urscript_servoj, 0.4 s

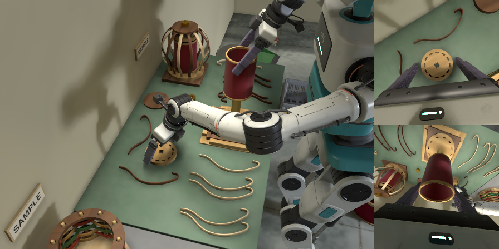R joints 124 13 -91 119 -87 88 -75, 387 0 298, 50 0 -87, 0 100 0, 96. L joints 86 32 -106 76 -96 50 -162, 623 155 27, 32 -19 -93, -50 -87 0, 126. Torso joints 365. Base. Camera 412 1019 958, 10 -73 -68, -99 -13 -1
servoj([2.1665, 0.2346, -1.5926, 2.0696, -1.5111, 1.5364, -1.3062]) # right
rq_move(64) # right
servoj([1.4952, 0.5512, -1.8514, 1.3184, -1.6720, 0.8784, -2.8302]) # left
rq_move(5) # left
set_torso([0.365])
set_base([0.000, 0.000, 0.0000])

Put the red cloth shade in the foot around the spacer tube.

servoj([2.0419, 0.1796, -1.7700, 2.1630, -1.7293, 1.4288, -1.1396]) # right
rq_move(68) # right
servoj([1.4800, 0.5442, -1.8559, 1.3068, -1.6812, 0.8635, -2.8287]) # left
